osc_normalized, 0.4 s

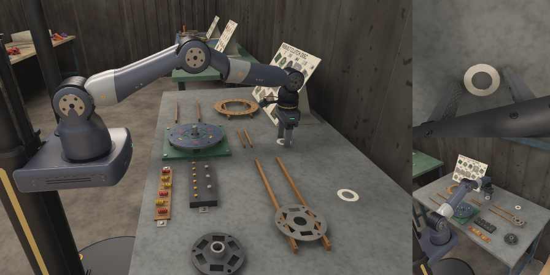R 727 78 12, -1 0 -100, 0 100 0, 64. Base. Camera 386 -814 498, 6 89 -46, 100 -8 -3

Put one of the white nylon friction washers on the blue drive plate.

[0.001, -0.001, -0.008, 0.007, 0.007, -0.001, 0.18, 0.000, 0.000, 0.000]
